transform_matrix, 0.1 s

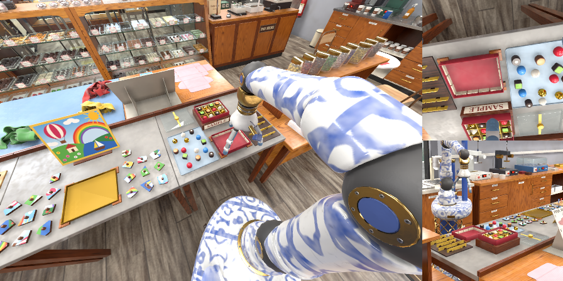R 369 142 276, 0 0 -100, 0 100 0, 142, tips 0 -82 147, 71 41 147, -71 41 147. Base. Camera 11 169 714, 59 14 -80, 23 -97 0
matrix: -1.000 0.000 0.002 0.369 0.000 1.000 -0.001 0.142 -0.002 -0.001 -1.000 0.276; gripper: 0.142; thumb: 0.000 -0.082 0.147; index: 0.071 0.041 0.147; middle: -0.071 0.041 0.147
base: 0.000 0.000 0.000

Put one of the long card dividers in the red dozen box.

matrix: -1.000 0.000 0.000 0.370 0.000 1.000 0.000 0.142 0.000 0.000 -1.000 0.276
base: 0.018 -0.010 0.055
